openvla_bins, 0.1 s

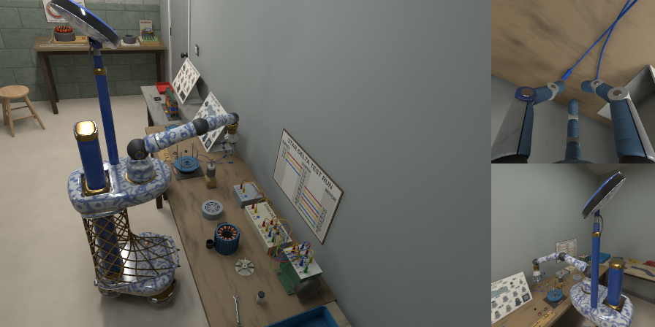R -105 -80 2142, -11 80 59, -41 -58 71, 30, tips 0 -23 147, 20 11 146, -20 11 146. Base. Camera 1302, 11 -80 -59

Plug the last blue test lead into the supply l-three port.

128 135 131 127 132 131 55 128 128 128 128 128 128 128 128 128 128 128 128
